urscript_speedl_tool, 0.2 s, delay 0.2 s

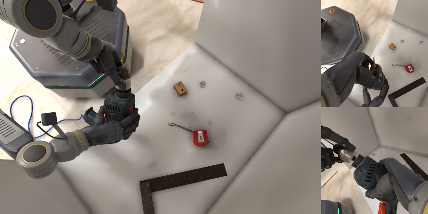R -133 490 167, 17 54 82, 98 1 -21, 80, tips 14 -1 124, 20 94 125, 3 94 125, -13 94 121, -29 96 107. L -109 392 218, 39 81 -45, 11 -52 -85, 24, tips 16 -18 124, 16 -69 125, 7 -45 63, -10 -43 56, -22 -42 51. Camera 828, -2 94 33, 100 2 0

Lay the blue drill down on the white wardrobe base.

speedl(in_tool([0.000, 0.000, 0.000, 0.00, 0.00, 0.00]), a=5) # right
rq_move(83) # right
set_thumb([0.000, 0.000, 0.000]) # right
set_index([0.000, 0.000, 0.000]) # right
set_middle([0.000, 0.000, 0.000]) # right
set_ring([0.000, 0.000, 0.000]) # right
set_little([0.000, 0.000, 0.000]) # right
speedl(in_tool([0.000, 0.000, 0.000, 0.00, 0.00, 0.00]), a=5) # left
rq_move(171) # left
set_thumb([-0.003, 0.025, 0.001]) # left
set_index([-0.001, -0.030, 0.001]) # left
set_middle([0.000, 0.003, 0.008]) # left
set_ring([0.000, 0.003, 0.006]) # left
set_little([0.000, 0.000, 0.000]) # left
